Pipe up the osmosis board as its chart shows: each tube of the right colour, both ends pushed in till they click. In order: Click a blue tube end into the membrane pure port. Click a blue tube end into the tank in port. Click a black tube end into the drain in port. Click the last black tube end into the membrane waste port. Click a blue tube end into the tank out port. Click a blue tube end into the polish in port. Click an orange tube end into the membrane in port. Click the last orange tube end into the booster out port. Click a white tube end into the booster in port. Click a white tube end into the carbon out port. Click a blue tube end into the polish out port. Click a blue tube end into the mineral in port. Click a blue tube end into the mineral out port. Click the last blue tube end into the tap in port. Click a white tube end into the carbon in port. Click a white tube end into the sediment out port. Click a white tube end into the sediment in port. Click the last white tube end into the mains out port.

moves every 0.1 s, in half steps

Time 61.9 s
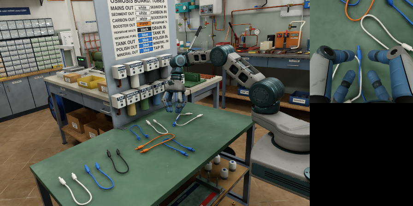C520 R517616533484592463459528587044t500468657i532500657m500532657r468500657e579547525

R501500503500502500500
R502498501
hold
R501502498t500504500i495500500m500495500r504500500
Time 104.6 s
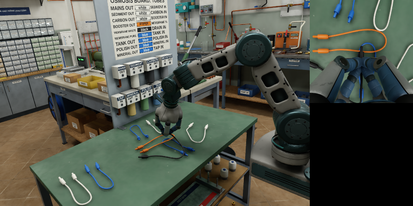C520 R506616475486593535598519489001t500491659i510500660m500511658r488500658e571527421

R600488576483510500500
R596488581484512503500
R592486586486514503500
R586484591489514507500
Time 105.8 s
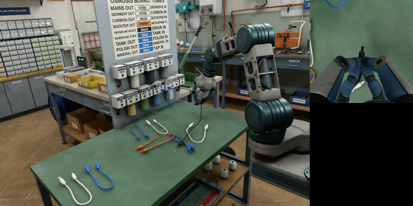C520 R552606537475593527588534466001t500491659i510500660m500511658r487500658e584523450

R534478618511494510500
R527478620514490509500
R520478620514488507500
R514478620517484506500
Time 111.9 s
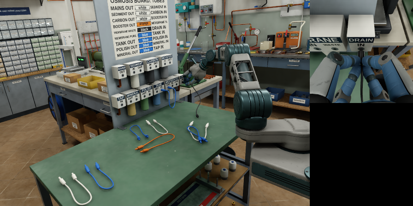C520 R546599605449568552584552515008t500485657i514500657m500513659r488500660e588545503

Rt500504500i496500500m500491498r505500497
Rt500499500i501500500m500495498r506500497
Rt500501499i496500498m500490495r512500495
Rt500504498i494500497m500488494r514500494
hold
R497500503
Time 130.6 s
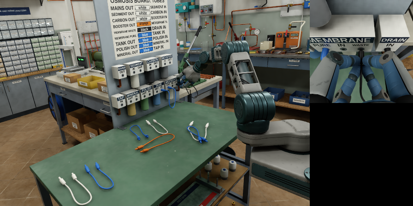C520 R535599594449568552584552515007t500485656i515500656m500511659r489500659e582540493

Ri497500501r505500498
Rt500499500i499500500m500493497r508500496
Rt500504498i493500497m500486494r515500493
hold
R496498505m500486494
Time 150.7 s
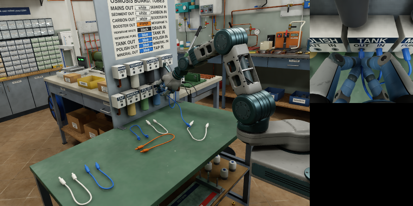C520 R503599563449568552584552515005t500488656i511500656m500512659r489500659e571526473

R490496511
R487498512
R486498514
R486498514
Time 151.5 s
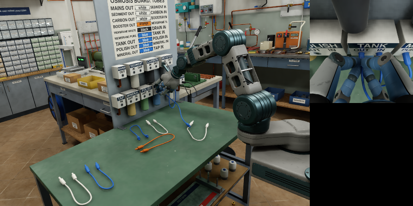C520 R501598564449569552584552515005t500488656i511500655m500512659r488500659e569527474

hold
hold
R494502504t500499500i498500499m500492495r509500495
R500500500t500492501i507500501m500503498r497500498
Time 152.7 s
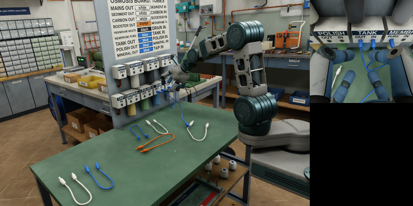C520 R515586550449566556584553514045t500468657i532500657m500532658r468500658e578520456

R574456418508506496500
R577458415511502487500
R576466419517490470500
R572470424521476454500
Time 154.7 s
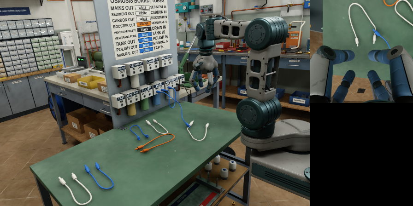C520 R553580508500599511472489595045t500468657i532500657m500533658r468500658e586518435

R489530513460446481500e447508594
R486534516458448487500
R479538518456450493500
R478540526452450498500
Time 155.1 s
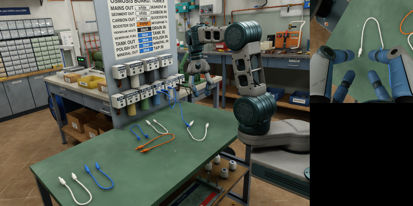C520 R549588511510598482439520576045t500468657i532500657m500533658r468500658e576520456

R474544531452452504500
R468552535452456508500
R457564542459462513500
R449572552468470512500
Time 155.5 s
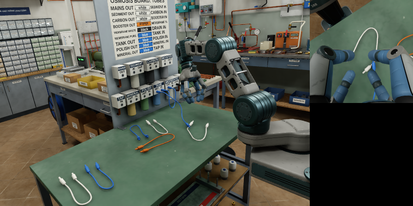C520 R542599518514588455418536545045t500468657i532500657m500533658r468500658e564534480

R444578554480480508500
R444578554492486504500
R454570545499492502500
R468556531502494501500
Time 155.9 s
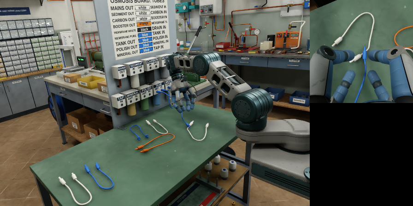C520 R531614528518585451414538534045t500468657i532500657m500533658r468500658e554550497

R484532515
hold
hold
hold
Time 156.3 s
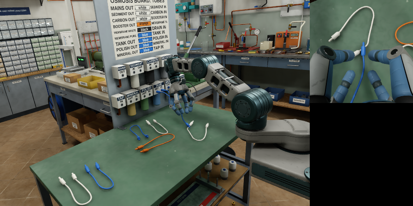C520 R530617529518586452413537533045t500468657i532500657m500533658r468500658e552554499

R499500502
hold
R503508492498500499500t500505500i495500500m500495500r505500500
R504522478496498501500
R505534470494494500500t500505500m500495500r505500500
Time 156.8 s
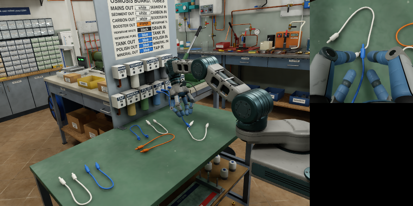C520 R531620526518585450413537532037t500472657i528500657m500529658r471500658e552555497

R505542470494494498500t500501499m500498499r502500499
R504548478496496499500t500504499i494500498m500493498r507500498
R502548488498498499500t500502499i497500499m500497499r503500499
R500536494t500505499i493500498m500493498r507500498
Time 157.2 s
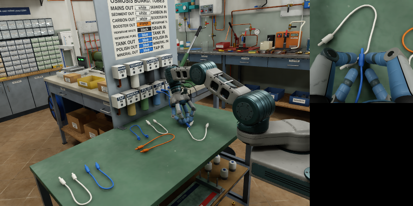C520 R531630522520583448412539528029t500475656i524500656m500524656r476500656e550560495

R500522500t500503501i498500501m500498501r502500501
R499510504i498500501m500498501r502500501
R499508504t500502501i498500501m500500502r500500502
R499508504t500504500i497500501m500499502r501500502
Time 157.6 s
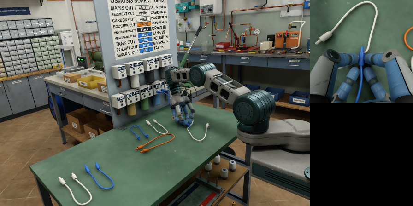C520 R531631523520583448412539528020t500479657i521500657m500518655r482500655e549562495

R499508504t500505500i496500500
R499508504t500505500i496500500m500499502r501500502
R499508504t500500499i495500500m500499502r501500502
R499510504t500500499i496500500m500498501r502500501
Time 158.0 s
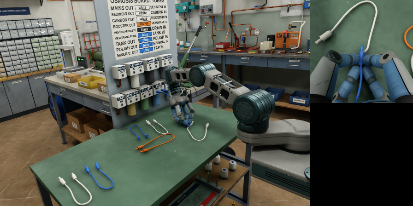C520 R531631523520583448413539529016t500479658i517500658m500514656r486500656e549562496

Ri495500500m500497501r503500501
Ri501500500m500498501r503500501
Rm500497501r498500501
R497504501m500496501
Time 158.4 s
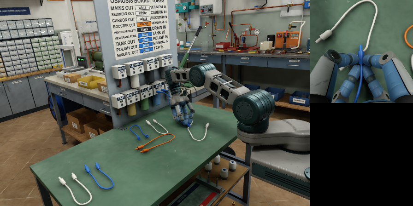C520 R531631523520583448412539529014t500479658i517500658m500512657r487500657e549562496

R495500502t500502499i495500498m500499499r502500499
R492490504t500506497i490500496m500494496r507500497
R489480507i490500496
R488470510r508500497
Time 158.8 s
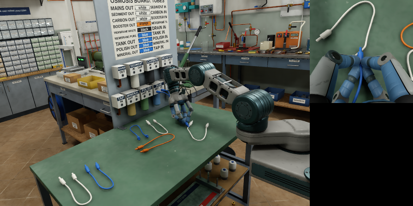C520 R529628524520583448412539528008t500484655i512500656m500511657r488500657e549561497

R486468510r507500497
R486470510t500500501i497500499m500496498r505500498
R489474507
R494484506m500495497r506500497
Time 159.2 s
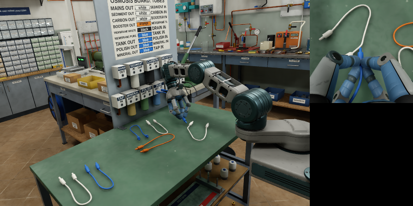C520 R526623526520583449412539529008t500484656i511500656m500511657r488500657e549559499

Rt500501500i496500498m500494497r507500497
Ri495500498
R500500500t500501499
Rm500493497r508500497
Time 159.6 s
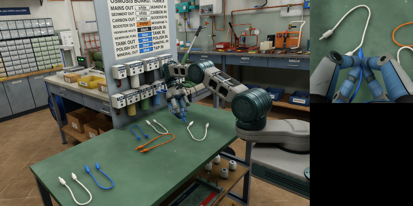C520 R526622526520583448412539528007t500485656i511500656m500511657r488500657e549559500

R500494500506498502500t500501499
R498484499518494502500
R495476496530490505500r508500496
R492472497540488506500m500494497r507500496
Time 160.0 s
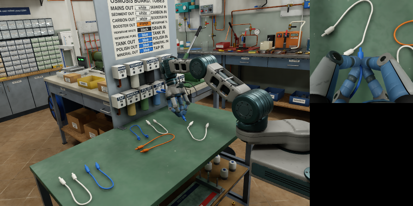C520 R525619527520591463410532530007t500485655i511500656m500511657r488500658e549553494

R492470499548490509500t500500502i502500501m500496500r501500500
R491470501556498510500
R489470500558512510500t500501502i502500501m500495500r501500500
R489474500557526512500t500503501m500493499
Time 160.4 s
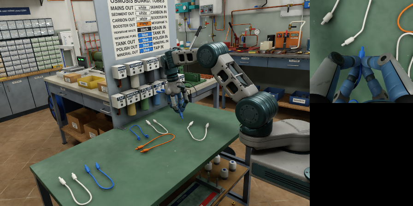C520 R523613528513599500410512541006t500486657i513500657m500511659r487500659e554538474

R489476502551536518500t500504500m500492499
R489478502544542524500t500505500m500492498r502500499
R490480505540546529500t500502498i496500498m500493496r507500497
R489482507535548534500t500506497i490500496m500487493r513500494
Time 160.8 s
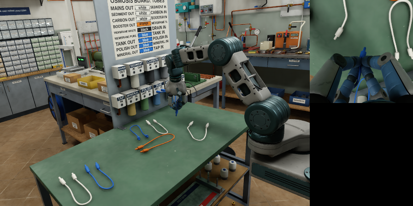C520 R520609530499596529428480566002t500488658i513500657m500509660r487500659e561532457

R490482505526548539500
R489484507521548542500
R489484507518548545500
R487486506513548547500
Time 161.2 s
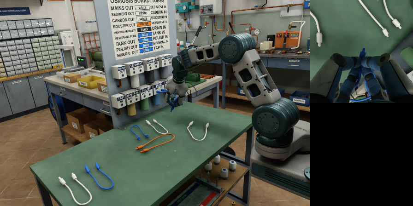C520 R517605531484588546465452580001t500489657i512500657m500509660r488500659e569529448

R489486507508546548500
R491486507504546548500
R489486507499544549500e523502485
R489488507497544550500
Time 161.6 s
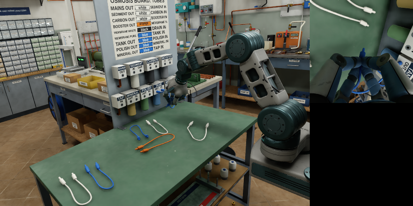C520 R514602533471579554511446584001t500489657i512500657m500509660r488500659e574528443

R488490509492544550500
R488490510490542552500
R488490510486540550500
R488488510484540550500
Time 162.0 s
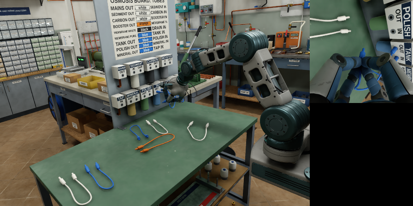C520 R512600535461571559553465577001t500489657i512500657m500509660r488500659e576528442

R487488512480540548500
R485490512474540548500
R484492514470540547500
R482492515469538544500
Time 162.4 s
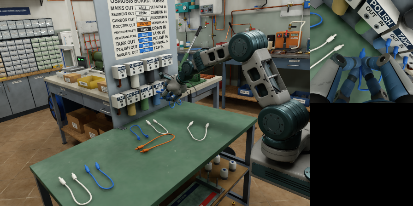C520 R508598538455568558580502560001t500489657i512500657m500509660r488500659e576528444

R481492517469538544500
R481490519467538543500
R477492522467538543500
R474494525468536542500e491516524
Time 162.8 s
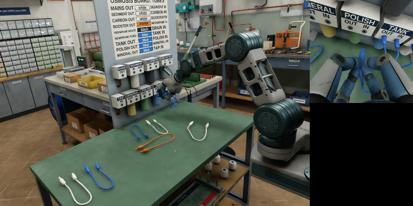C520 R503596542449566556586540531001t500489657i512500657m500509660r488500659e575529449

R471496528473528533500
R469498533482516519500
R471500532492506510500
R484502515
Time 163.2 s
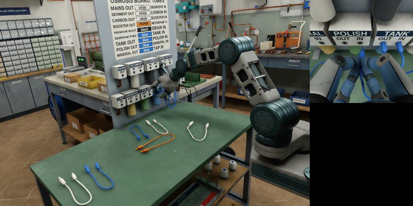C520 R497596548447566554583554517001t500489657i512500657m500509660r488500659e571532456

hold
hold
hold
hold
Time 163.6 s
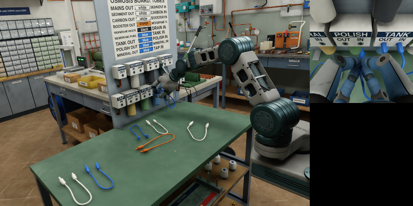C520 R497596548446565554583554517001t500489657i512500657m500509660r488500659e571533456

hold
R499502502505498504500
R497502503507494509500
R497504503510490512500
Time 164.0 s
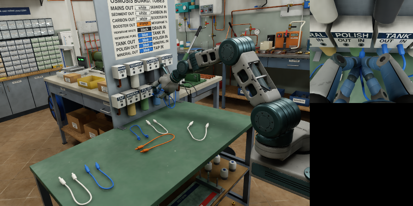C520 R497596548442561554580556521001t500489657i512500657m500509660r488500659e571533456

R499504504510488512500
R497506503509490510500
R496504505508492507500
R496506505
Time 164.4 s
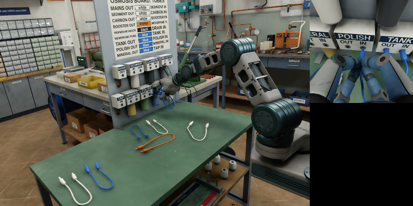C520 R496597549435554554575559530001t500489657i512500657m500509660r488500659e573534458

R496508505501498503500
R494506504
R494506504
R496502505
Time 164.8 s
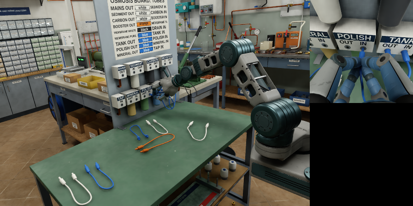C520 R495598550435553554574560531001t500489657i512500657m500509660r488500659e572535460

R498500506
hold
hold
R497500503
R496498505
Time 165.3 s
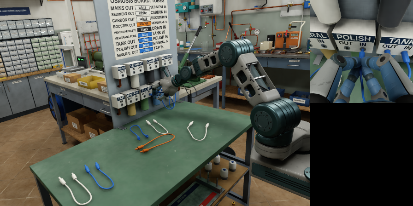C520 R494598551435553554574560531001t500489657i512500657m500509660r488500659e572535460

R493498508
R490498509
Rt500502498i496500497m500493495r507500496
Rt500496499i503500499m500503497r499500498
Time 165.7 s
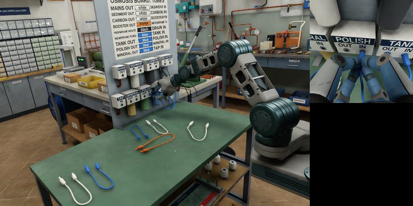C520 R493598552435553554574560531001t500489657i512500657m500509659r488500658e571536461

R497500503t500492500i507500500m500509498r493500499
R497500503t500492501m500510498r493500499
Ri505500501r493500500
Rm500504500r497500500
